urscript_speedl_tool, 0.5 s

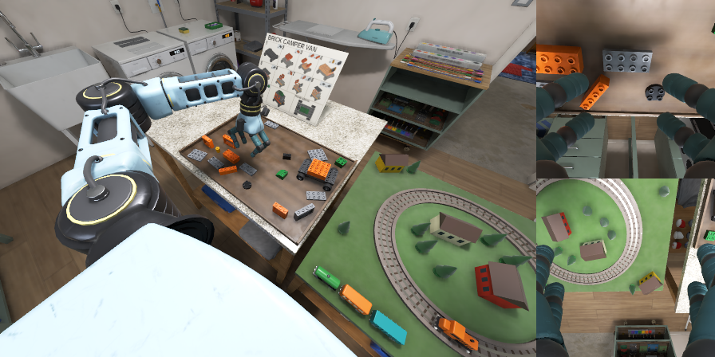R 444 108 194, 0 100 0, -76 0 65, 112, tips 19 -66 131, 19 66 131, -19 66 131, -19 -66 131. L -68 429 449, -11 98 -15, 79 0 -61, 53, tips 19 35 118, 19 -35 117, -19 -34 117, -19 35 118. Base. Head 40 53. Camera 1408, 0 80 60, 100 0 0

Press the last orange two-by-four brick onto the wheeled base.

speedl(in_tool([0.000, 0.000, 0.000, 0.00, 0.00, 0.00]), a=5) # right
rq_move(0) # right
set_thumb([0.000, 0.000, 0.000]) # right
set_index([0.000, 0.000, 0.000]) # right
set_middle([0.000, 0.000, 0.000]) # right
set_ring([0.000, 0.000, 0.000]) # right
speedl(in_tool([-0.029, -0.127, 0.087, 0.00, -0.01, 0.09]), a=5) # left
rq_move(133) # left
set_thumb([0.000, 0.000, 0.000]) # left
set_index([0.000, 0.000, 0.000]) # left
set_middle([0.000, 0.000, 0.000]) # left
set_ring([0.000, 0.000, 0.000]) # left
set_base([0.000, 0.000, 0.000])
set_head([0.00, 0.00])
